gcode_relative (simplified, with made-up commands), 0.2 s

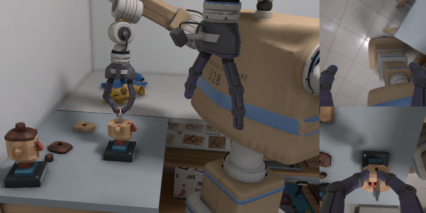R 308 -266 921, 6 8 -100, -86 51 0, 8, tips 0 -12 146, 0 12 146. L 297 178 1098, 0 0 -100, 0 -100 0, 126, tips 0 75 146, 0 -74 147. Base. Camera 623 589 1299, -44 -82 -37, -89 46 4

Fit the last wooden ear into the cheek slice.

T1 G91 G1 X-4.1 Y3.5 Z-3.0 A-0.1 B0.0 C0.4 S0.0
T2 G91 G1 X0.3 Y0.1 Z-0.1
